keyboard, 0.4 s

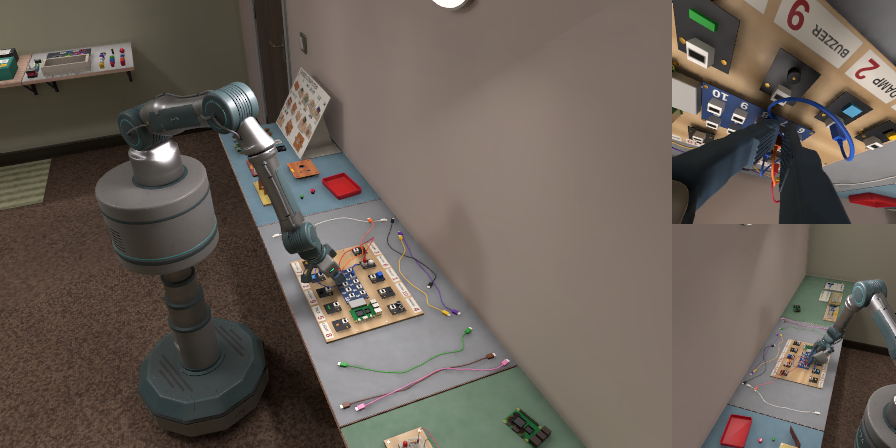R -23 1027 1153, 38 86 34, -58 -6 81, 8. Base. Camera 1063, -2 58 81, 100 3 0

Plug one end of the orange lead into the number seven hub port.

> r6 w1 z10
